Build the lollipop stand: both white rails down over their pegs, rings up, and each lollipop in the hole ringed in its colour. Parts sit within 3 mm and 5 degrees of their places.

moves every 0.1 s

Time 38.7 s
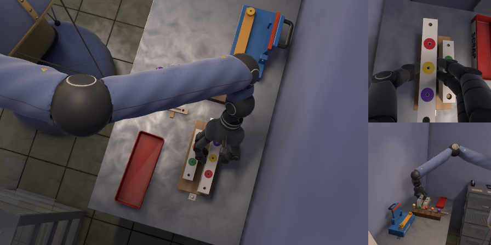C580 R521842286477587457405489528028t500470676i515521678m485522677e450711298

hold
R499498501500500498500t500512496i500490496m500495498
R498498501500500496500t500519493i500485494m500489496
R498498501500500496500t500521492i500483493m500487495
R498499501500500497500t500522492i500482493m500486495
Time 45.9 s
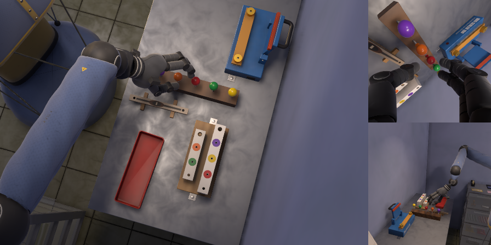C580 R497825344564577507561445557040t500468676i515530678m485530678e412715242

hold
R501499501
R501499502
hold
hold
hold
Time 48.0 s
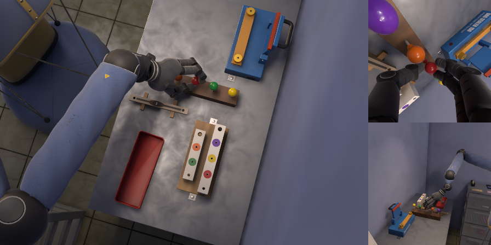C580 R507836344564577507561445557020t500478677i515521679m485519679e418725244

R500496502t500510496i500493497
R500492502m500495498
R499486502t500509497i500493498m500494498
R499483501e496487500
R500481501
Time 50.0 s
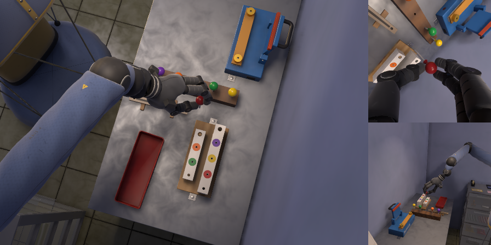C580 R510808320564577499568444546018t500480676i515520678m485519678e399706235

R506489451500509500500e474501483
R506491451500508500500e475503484
R506493451500508500500e476504485
R506495451501509499500e478506486
R506498452501509499500i500492497e481509487
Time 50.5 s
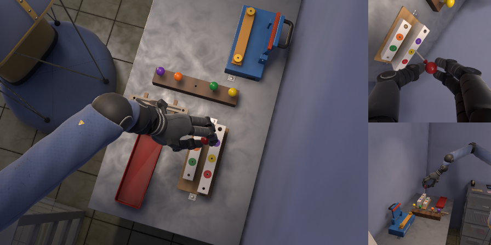C580 R514804291563577490575443534018t500480676i515520678m485519678e385707227

R506504458500507500500e486511489
R505510465499506500500t500509497i500491497m500493498e491513491
R503516478499505499500t500510496i500491497m500492497e496515493
R501520488t500511496e498516494
R500518496500501500500i500490497
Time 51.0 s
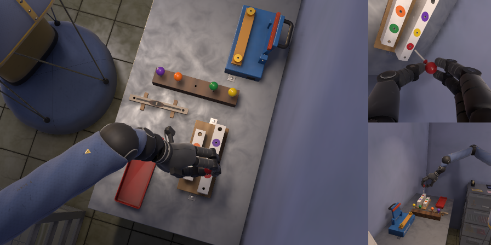C580 R516812274562576484577442526017t500480676i515520678m485519678e381713223

R499513500
R499506501
R500501502
R500499502
hold
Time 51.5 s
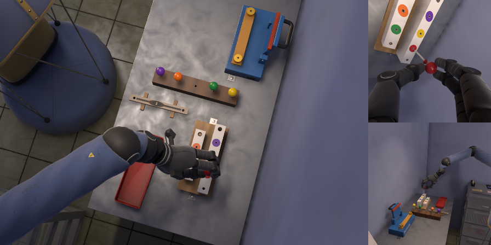C580 R516816273562577484578442526017t500480676i515520678m485519678e382716222

hold
R499502501
R499505501
R500505501
R500504502
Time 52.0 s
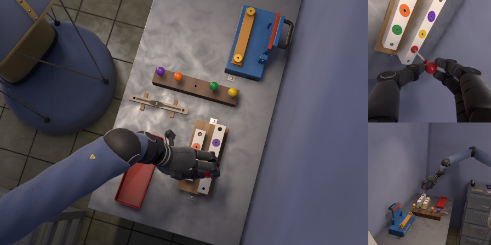C580 R516818273562577484578443526017t500480676i515520678m485519678e382717222

R500504502
R500504502
R500507502
R500510501e500507498
R500511501499500500500e502506499
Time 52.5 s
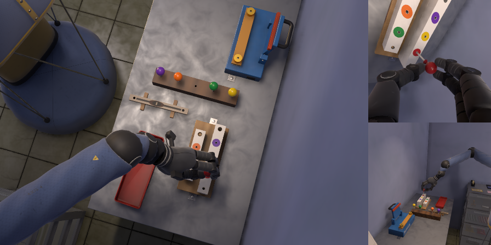C580 R516823273562577484578442526017t500480676i515520678m485519678e383720222

R500510502e504507500
R501509502499500501500
R501506502499500502500
R500502502
hold
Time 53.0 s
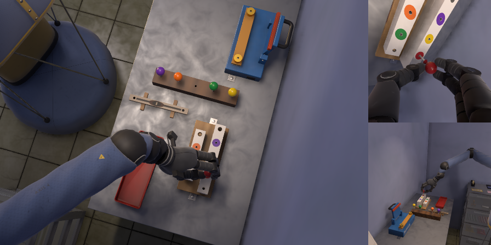C580 R516827273561578482579444526017t500480676i515520678m485519678e386721223

hold
hold
R500499502500499500500t500509497i500492497m500494498
Rt500503499i500497499m500498499
R500498501500499500500t500499500i500501500m500501500
Rt500498500i500502500m500502500
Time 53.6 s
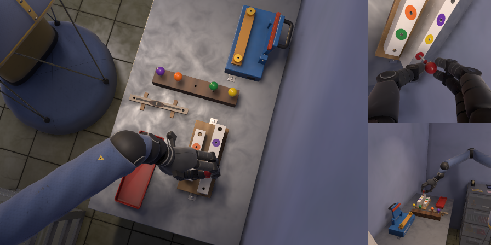C580 R516827273561578483578444528020t500478677i515521678m485520678e385721222

Rt500497500i500503500m500503500
Rt500496500i500504500m500504500
Rt500495500i500505500m500506500
R498497502t500494500i500505500m500506500
R494492503500501500500t500494500i500506500m500507500
R490486505
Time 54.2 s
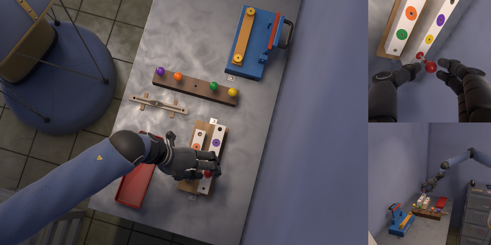C580 R515826274561578483578444527034t500471677i515528678m485527678e384721222

R485480507
R483477512t500499500e491485500
R486477519499498500500e495484502
R491481530499495500500e501488504
R496486539499493500500e509492507
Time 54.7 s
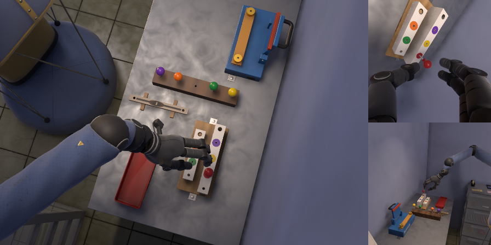C580 R508816280562577484577444529040t500468677i515531678m485530678e382713223

R501491546499492500500e517495510
R504495549499491500500e522498512
R506497550500491500500e523499513
R508499551500491499500e525501514
R509501550500491499500e527505515
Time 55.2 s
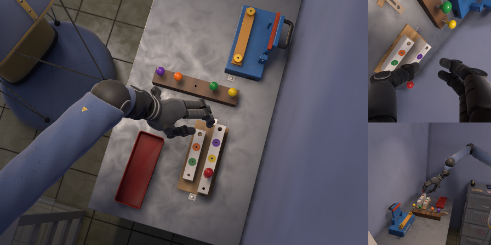C580 R510813309564576494571444543040t500468677i515531678m485530678e395710231

R511504549500491499500e528505517
R514507547500491499500
R516510541500492499500
R518513532500494499500
R518516522e520517510
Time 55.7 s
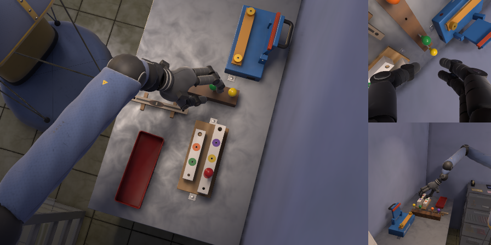C580 R519818332565576503563443553040t500468677i515531678m485530678e411714241

R516517512500498500500e515514508
R512513506
R507508503
R503503501500500499500
hold
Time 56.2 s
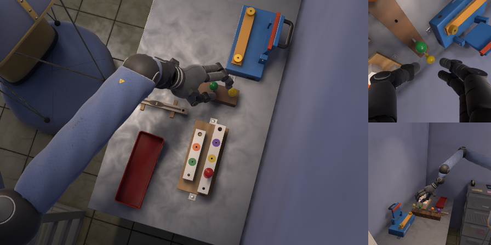C580 R525824335565575504562443554040t500468677i515531678m485530678e416719244

hold
R504503501t500501500i500499500m500499500
R509509501
R514515502
R516518502t500504500i500496500m500496500
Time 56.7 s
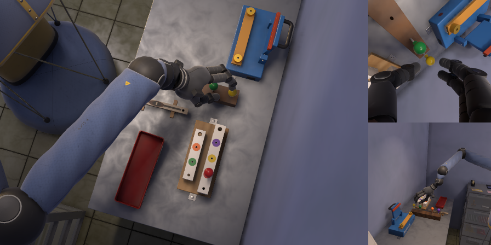C580 R528828335566575504562443554038t500469677i515530678m485530678e418723245

R515517502t500503499i500497499m500499500e509513505
R513514503t500506498i500495498m500496499e508511505
R510509502t500505500i500495500m500495500
R507508501t500503501
R504504501t500502501i500497501
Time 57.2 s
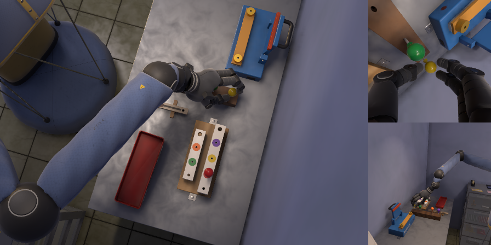C580 R535836335566575504562443554026t500476676i515524678m485524678e422729247

Rt500504500i500495500m500496500
Rt500505500i500495500m500496500
Ri500495500m500496500
Rt500499500i500500499m500496500
Rt500501499i500498499m500500501
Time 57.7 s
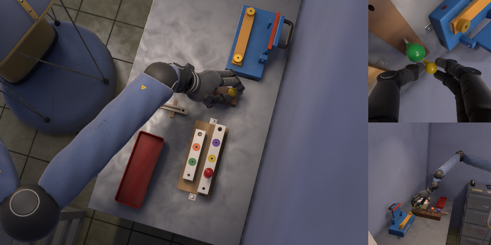C580 R536837336566575504562443554020t500478677i515521679m485520678e422729247

R500498502t500506498i500495498m500497499
R500495502t500511497i500492498m500495498
R500491501t500510497
R499487501m500495498
R499483502
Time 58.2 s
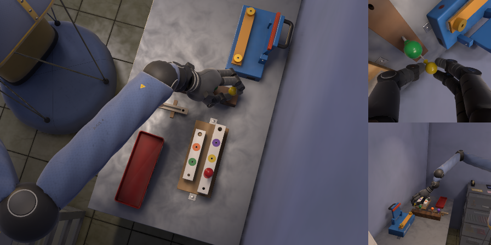C580 R535834336566575504562443554018t500480676i515521678m485519678e422727247

R500481501e498489501
R501482501e498488501
R500486501
R500490501
R500494501
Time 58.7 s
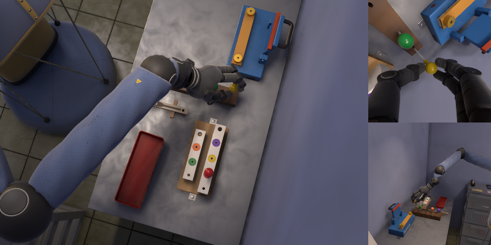C580 R535826336566575504562443554018t500480676i515521678m485519678e421722248

hold
hold
R500491500
R499483498
R496476492500502500500
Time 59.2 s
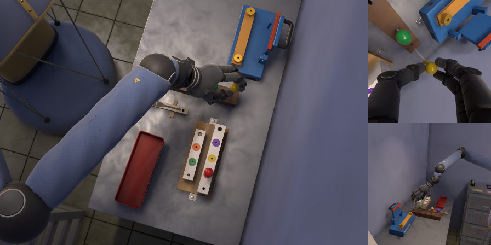C580 R535822335566575504562443554018t500480676i515521678m485519678e419720247

R493474484500505500500e487483494
R490477472499507500500e482482490
R487481462499509500500i500492498m500494498e477488484
R485486454500510500500e473493480
R484491452500510500500e472495480
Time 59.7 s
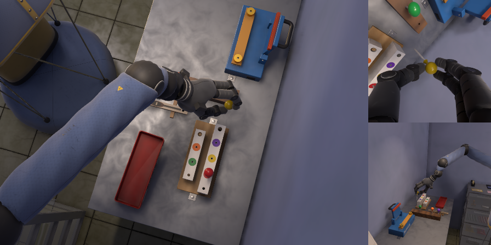C580 R529811317566575495568442545018t500480676i515521678m485519678e408711240

R483495451499510500500t500508497m500495498e473497481
R484496453499510500500e474499482
R486498457499509500500e477501484
R487502462499508500500e481504487
R490507472499507500500e487506490
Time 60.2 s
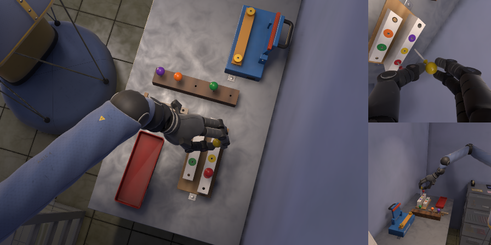C580 R521810291565574483575442533018t500480676i515520678m485519678e394710231

R494511482499504500500
R497512492499502500500
R499512499
R500507502
hold
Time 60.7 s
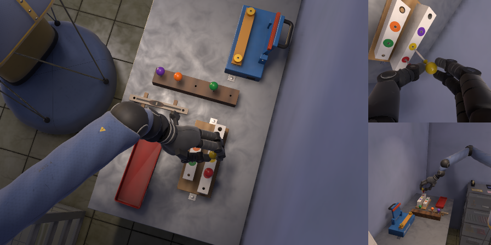C580 R520816285564574480576443530018t500480676i515520678m485519678e393715229

hold
hold
R499502501502500500500
R500504500503500500500
R500504500
R500504501
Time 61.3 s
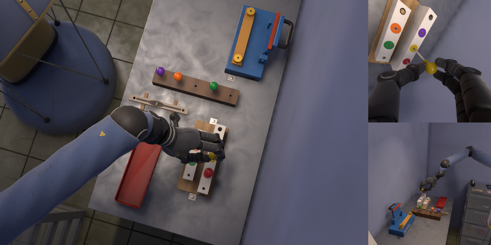C580 R519818285564575482576442529018t500480676i515520678m485519678e392717227

R499504502
R499504502
R500507501e500503499
R500510501e503506500
R500511502500500501500
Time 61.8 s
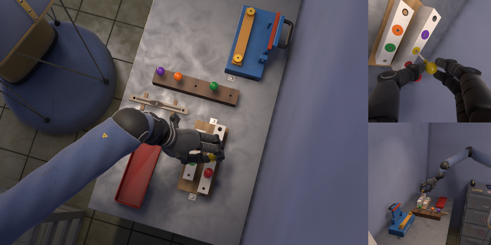C580 R519823285564575482576442529018t500480676i515520678m485519678e393718227

R500511502499500502500
R501508502
R502505502499500501500
R501502501
hold
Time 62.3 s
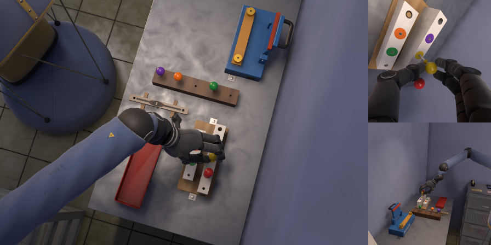C580 R520827285562576481578444529018t500480676i515520678m485519678e396721228

R499499502
hold
hold
hold
Rt500504499i500496499m500497499
R500499501500499500500t500499500i500499500m500499500
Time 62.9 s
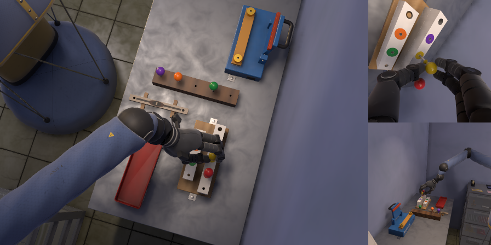C580 R520827285562576481577444529018t500480676i515521679m485519678e396721228

Rt500498500i500501500m500501500
Rt500497500i500503500m500503500
Rt500497500i500504500m500504500
Rt500495500i500506500m500506500
Ri500504499
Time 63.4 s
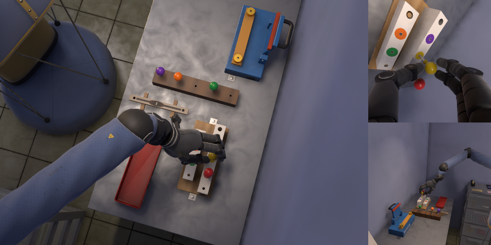C580 R520828285562576482577444530026t500475677i515525679m485523678e395721228

R497495502t500494500i500505499m500506500
R493490503500501500500t500494500i500504499m500505500
R488484506m500504500
R482478510t500498500i500502500e492484500
R476476516e491480501
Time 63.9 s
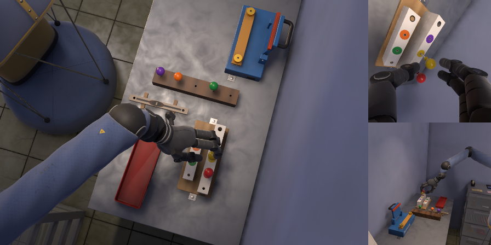C580 R515821287562576481577444529040t500468677i515530678m485530678e392716228

R470478526500498501500e492483501
R467484534500496501500e496485503
R467488539500496501500e502485507
R468493543500496501500e508487510
R470496545500495502500e513488513
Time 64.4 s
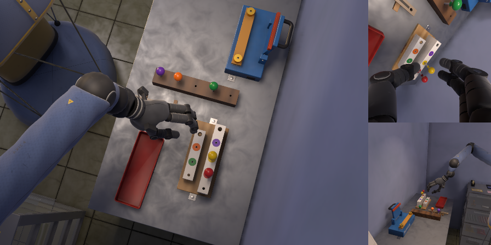C580 R497813305563576485575444534040t500468677i515530678m485530678e392706231

R472497547500495502500e517489515
R474498548500495501500e522489519
R475500549500495501500e526489523
R476502549500495501500e528489527
R476504549500495501500e530490530
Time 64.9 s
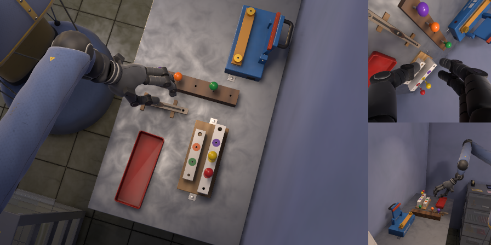C580 R482813331563577492573445541040t500468677i515530678m485530678e406698244

R476504547500495501500e531491533
R476507543500496501500e530492531
R475511535500497501500
R479513525500497501500
R488515515
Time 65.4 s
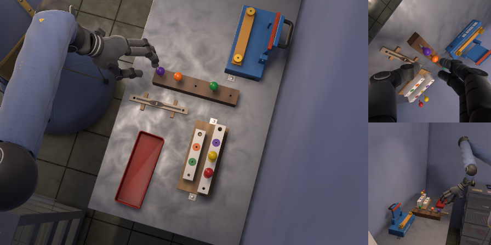C580 R470818350563578496570445546040t500468677i515530678m485530678e423694263

R495516508
R502513504
R505508502
R503504501
hold
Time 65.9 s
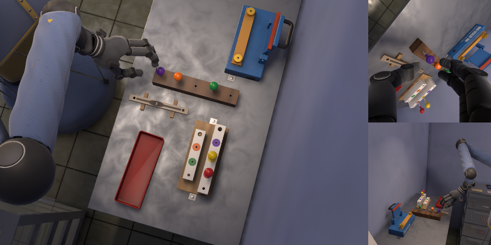C580 R470825353563578496570446546040t500468677i515530678m485530678e427700265

hold
hold
hold
R504503502t500502500i500499500m500499500
R508509502t500505499i500497500m500497500
R511514501t500501500i500500501m500499500
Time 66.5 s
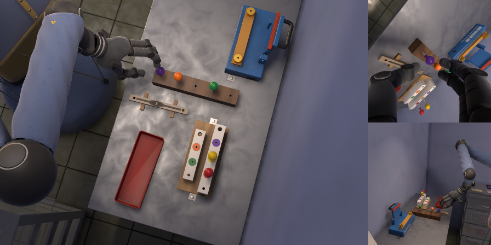C580 R472827353563578496570446546037t500470677i515530678m485529678e428702265

R513517501t500504499i500497500m500496500e503522491
R513517500t500501500i500497500e502522491
R512514501t500503499i500497499e501520490
R509510501t500502501i500497500m500497500
R506508501t500504500i500495500m500495500
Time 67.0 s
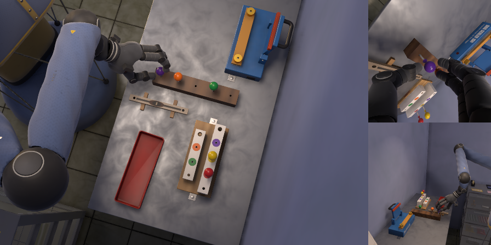C580 R479835353563578496570446546030t500473676i515526678m485526678e431712263

hold
Rt500505500i500495500m500495500
Ri500495500m500495500
R500499501t500504500i500495500m500495500
Rt500499500i500495500m500501500
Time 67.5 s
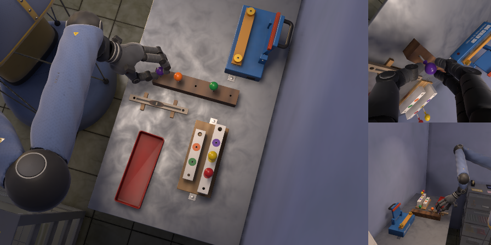C580 R479837353563578497570446546020t500478677i515520678m485520678e431714262

Rt500501500i500499500m500498500
Rt500506498i500497499m500495498
R500495502t500510497i500495498m500492498
R500491502
R499487501i500494498
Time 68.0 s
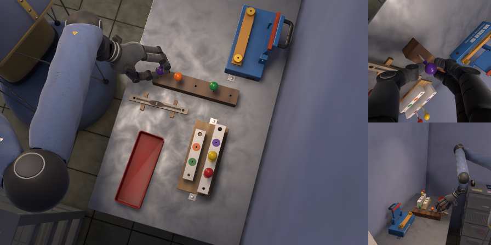C580 R480835353563578497570446546018t500479676i515519678m485520678e430712262

R499484501m500492497
R500482502
R500482502
R500486501
R500489502e493491495
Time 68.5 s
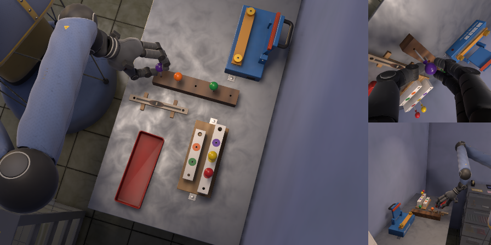C580 R479827353563578497570446546018t500479676i515518678m485519678e427705262

hold
hold
hold
R500499501
R500498501
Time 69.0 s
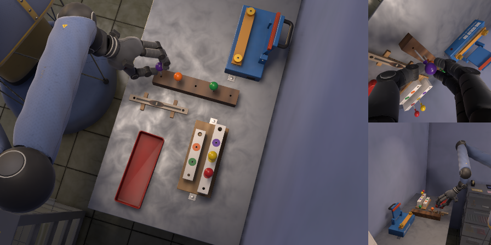C580 R480825353563578497570446546018t500479677i515518678m485519678e427703262

R500492501
R501485499
R505478493500501500500
R511474487500502500500
R519475477500503500500e473493475
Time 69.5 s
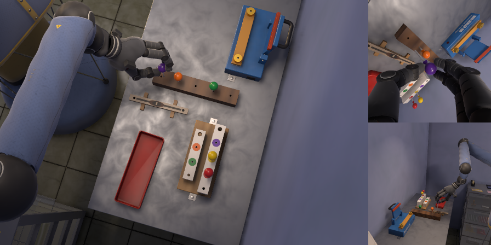C580 R483815348563578495571446545018t500479677i515518678m485519678e420698258

R526478469500504500500e470499470
R529481465501504499500e470504469
R530485463501504499500e473507472
R531488462500504499500t500509497e477510475
R531490462500504500500i500494498e480511479
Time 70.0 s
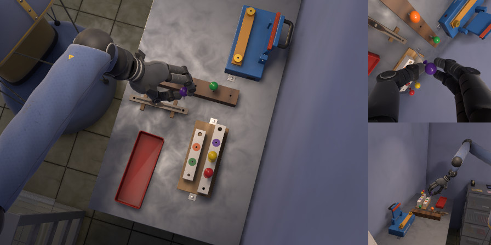C580 R500807327562578491574445539018t500479676i515518678m485519678e406699244

R531491462500504500500t500510496i500493497m500491497e483511482
R531492462500504499500e485512483
R531496462500504499500e489513486
R530499462500505499500t500512496i500492497m500490497e492514488
R527504467500504499500e495515490
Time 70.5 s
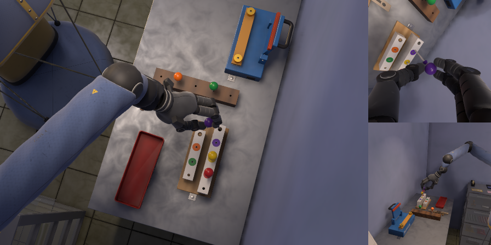C580 R517805305561578487577445532017t500479676i515518678m485519678e400704237

R521510474500503499500e498516492
R513517483t500511496
R507520492500501499500
R503518497
R501514501t500508497i500495498m500493497
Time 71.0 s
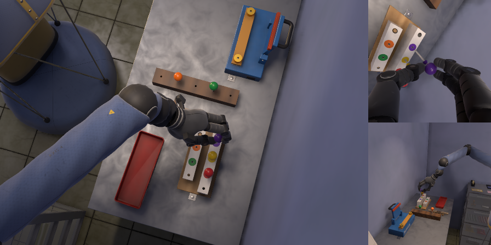C580 R523815297561578486578444530017t500479676i515518678m485519678e400712234

R499506502
R499501502
Rm500492498
hold
R500500501
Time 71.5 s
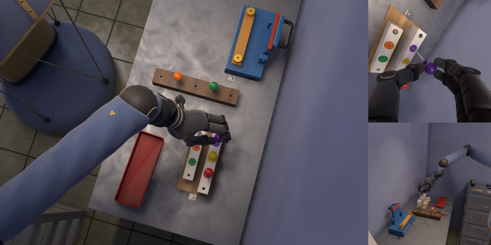C580 R523816298562577486577444530017t500479676i515518678m485520678e401714234

R499502502499500499500
R498505502
R499505502499500500500e502501501
R500503501e502501501
R500503502
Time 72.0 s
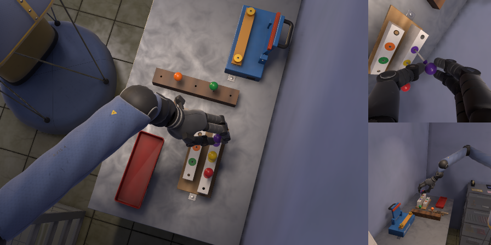C580 R523819298562577485577444531017t500479676i515518678m485520678e402714234

R499505501
R500507501
R500510501
R500511502
R500511502499500501500
